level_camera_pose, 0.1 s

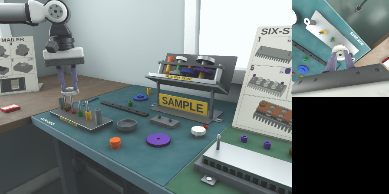R -251 165 653, 0 100 1, -97 0 -25, 24. Base. Camera 269, -1 30 95, 100 4 0
R437541413500600501403500475024 B500500500

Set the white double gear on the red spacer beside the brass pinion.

R437542413500600501403500475000
